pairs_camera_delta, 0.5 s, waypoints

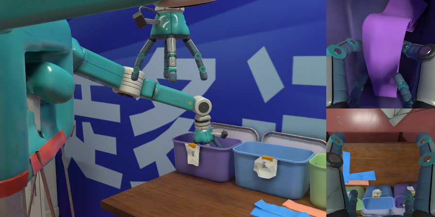R 13 -70 681, 0 99 15, -6 -15 99, 126, tips 0 -73 123, 72 0 123, 0 72 123, -72 0 123. L 168 195 1258, 13 96 23, 15 21 -96, 70, tips 0 42 123, 42 0 123, 0 -41 123, -41 0 123. Camera 443, 0 -99 -15

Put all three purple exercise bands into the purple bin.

R: position x=+0 y=+0 z=+0 | L: position x=+1 y=-2 z=+0 grip=+15 thumb thumb_x=+0 thumb_y=+10 thumb_z=+0 index index_x=+10 index_y=+0 index_z=+0 middle middle_x=+0 middle_y=-10 middle_z=+0 ring ring_x=-10 ring_y=+0 ring_z=+0
